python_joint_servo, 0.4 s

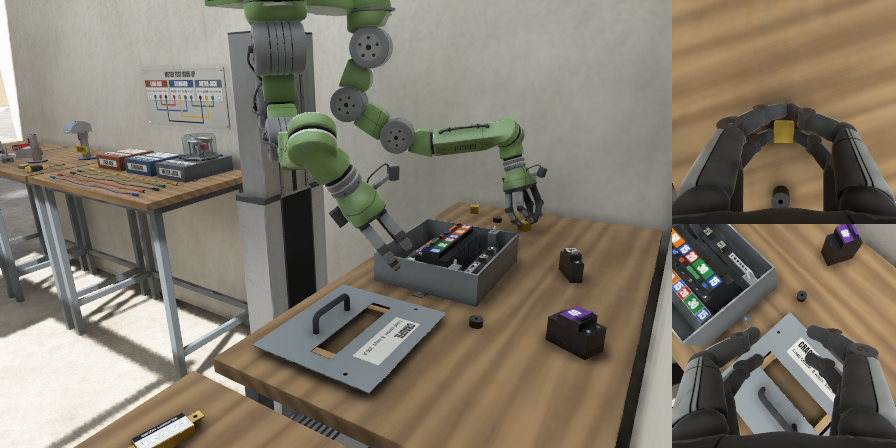R joints 41 -36 95 45 80 -127 53, 454 -335 152, 38 42 -82, 75 -67 0, 51, tips 19 -34 147, 18 34 147, -18 34 147, -18 -34 147. L joints 23 -24 68 53 45 -97 75, 524 312 32, 36 -13 -93, -36 -93 0, 0, tips 18 8 143, 18 -3 142, -18 -17 146, -18 18 146. Torso joints 805. Base. Camera 853 -1060 485, -56 76 -32, 81 58 -4
right.servo_j([0.720, -0.626, 1.661, 0.786, 1.399, -2.210, 0.931])
right.gripper.move(0.051)
right.move_thumb(0.019, -0.034, 0.147)
right.move_index(0.018, 0.034, 0.147)
right.move_middle(-0.018, 0.034, 0.147)
right.move_ring(-0.018, -0.034, 0.147)
left.servo_j([0.396, -0.416, 1.191, 0.924, 0.782, -1.696, 1.316])
left.gripper.move(0.000)
left.move_thumb(0.018, 0.008, 0.143)
left.move_index(0.018, -0.003, 0.142)
left.move_middle(-0.018, -0.017, 0.146)
left.move_ring(-0.018, 0.018, 0.146)
torso.move(0.805)
base.move(0.000, 0.000, 0.000)

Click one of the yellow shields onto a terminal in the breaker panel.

left.servo_j([0.395, -0.428, 1.228, 0.931, 0.798, -1.735, 1.343])
left.gripper.move(0.016)
left.move_thumb(0.018, 0.016, 0.147)
left.move_index(0.018, -0.016, 0.147)
left.move_middle(-0.018, -0.013, 0.146)
left.move_ring(-0.018, 0.014, 0.146)
